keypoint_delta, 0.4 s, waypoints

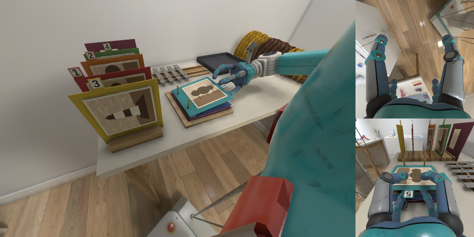R 137 210 367, -91 16 -38, -17 70 69, 37, tips 0 -26 123, 24 0 122, 0 24 122, -24 0 122. L -519 -100 -222, 0 100 -1, 71 1 71, 126, tips 0 73 123, 73 0 123, 0 -73 123, -73 0 123. Base. Head -45 46. Camera 247, 0 72 70, 100 0 0

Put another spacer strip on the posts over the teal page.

R501498500502499497501505504t500499500i503500500m500502500r497500501 L499501500501498501500501501 B500500500 E501500
